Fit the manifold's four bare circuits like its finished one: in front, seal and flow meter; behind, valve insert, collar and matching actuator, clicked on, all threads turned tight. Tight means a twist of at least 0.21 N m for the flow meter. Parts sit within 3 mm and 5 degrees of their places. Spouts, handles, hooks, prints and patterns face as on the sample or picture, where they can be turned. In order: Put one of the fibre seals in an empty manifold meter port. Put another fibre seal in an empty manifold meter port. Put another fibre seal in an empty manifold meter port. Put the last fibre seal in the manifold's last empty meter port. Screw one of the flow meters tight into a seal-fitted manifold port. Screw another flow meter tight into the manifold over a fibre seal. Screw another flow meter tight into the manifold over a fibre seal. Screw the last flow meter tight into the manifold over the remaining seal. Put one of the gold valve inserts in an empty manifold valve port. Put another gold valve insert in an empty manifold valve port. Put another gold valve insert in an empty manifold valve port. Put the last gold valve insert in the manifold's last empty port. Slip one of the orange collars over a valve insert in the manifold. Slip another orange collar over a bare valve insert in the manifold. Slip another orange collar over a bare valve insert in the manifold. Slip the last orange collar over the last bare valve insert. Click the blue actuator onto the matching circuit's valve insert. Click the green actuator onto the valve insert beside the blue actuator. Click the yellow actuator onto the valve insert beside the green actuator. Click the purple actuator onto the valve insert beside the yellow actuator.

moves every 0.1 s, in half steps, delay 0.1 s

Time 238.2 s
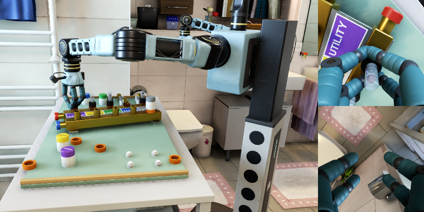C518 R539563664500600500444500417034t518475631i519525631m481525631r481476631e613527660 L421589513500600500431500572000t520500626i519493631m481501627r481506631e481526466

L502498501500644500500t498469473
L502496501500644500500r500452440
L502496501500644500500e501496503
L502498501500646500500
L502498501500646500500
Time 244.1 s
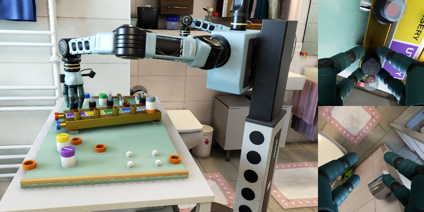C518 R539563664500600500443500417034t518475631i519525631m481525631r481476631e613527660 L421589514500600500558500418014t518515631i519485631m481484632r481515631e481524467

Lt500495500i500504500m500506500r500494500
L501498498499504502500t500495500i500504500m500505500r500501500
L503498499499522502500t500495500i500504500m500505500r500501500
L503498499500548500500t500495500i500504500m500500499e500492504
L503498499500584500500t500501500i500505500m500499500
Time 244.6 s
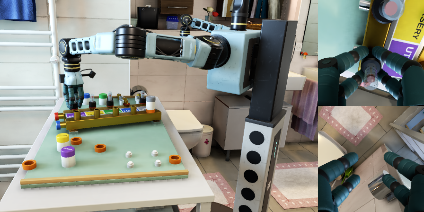C518 R539563664500600500443500417034t518475631i519525631m481525631r481476631e613527660 L421589514500600500555500416002t518508631i519490631m481491632r481512631e481524467

L502498501500614500500i500505500
L503500499500632500500t500491496i500511495m500512495r500488495
L503500499500640500500t500474485i500533476m500535476r500465477
L501500498500642500500t500463471i500545452m500547452r500453454
L503498499500644500500t500462465i500546443m500545445r500454447
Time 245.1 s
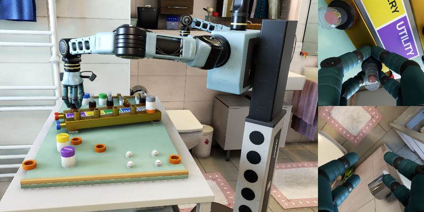C518 R539563665500600500443500417034t518475631i519525631m481525631r481476631e613527660 L421589514500600500481500402000t519505630i519494631m481496629r481508629e481524467

L503496499499644502500t499466468i500545444m500542448r500456449
L503496499499644502500e497498505
L503496499499644502500t498468471
L503496499500644500500i500546443
L503496499500644500500
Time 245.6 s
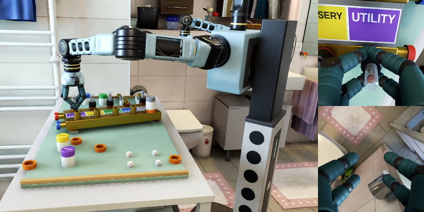C518 R539563664500600500443500417034t518475631i519525631m481525631r481476631e613527660 L421590514500600500406500467000t520500627i519494630m481499628r481505629e481525467

L503496499500644500500
L503496499499644502500i500547442
L503496499500644500500r500456448e497500505
L503496499500644500500
L502496501500644500500
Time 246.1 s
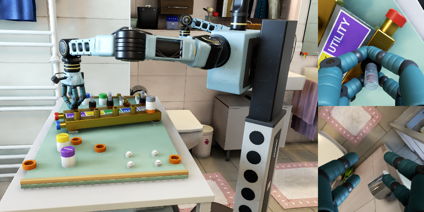C518 R539563664500600500443500417034t518475631i519525631m481525631r481476631e613527660 L421590514500600500423500564000t520500627i519493631m481499628r481506629e481526466

L502496501500644500500
L502496501500644500500i500548441m500541449
L502496501500644500500e501498503
L502496501500644500500
L502496501500644500500
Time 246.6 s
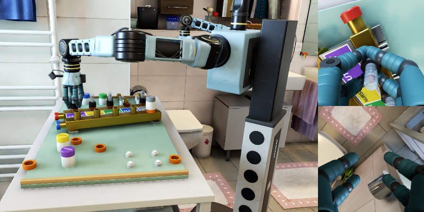C518 R539563664500600500444500417034t518475631i519525631m481525631r481476631e613527660 L421590513500600500517500599000t520499627i519493631m481500628r481506629e481526466

L502496501500644500500
L502496501500644500500t498469472
L502496501500644500500r500455447
L503496502500644500500m500539452e497500505
L504496500500642500500m500538453
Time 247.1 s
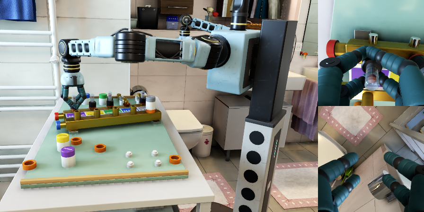C518 R539563664500600500444500417034t518475631i519525631m481525631r481476631e613527660 L421590513500600500593500536000t520499627i519493631m481503626r481507630e481527466

L504496500500628500500t498472477i500547448m500536460r500456453
L504496500500610500500t498470473i500549440m500538453r500454445
L504498500500574500500m500537454
hold
Lt496473475m500536455
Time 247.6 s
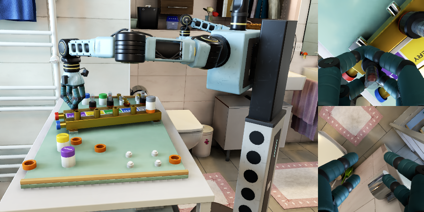C518 R539563664500600500443500417034t518475631i519525631m481525631r481476631e614527660 L421590514500600501589500454000t521496625i519490632m481505625r481509630e481527466

Lt497472474r500452444
hold
hold
Lt498476479i500549447m500533462r500453451
L504500498499498502500t499494494i500532476m500515487r500470478
L504500498499486502500t499519504i500499496m500483503r500501497
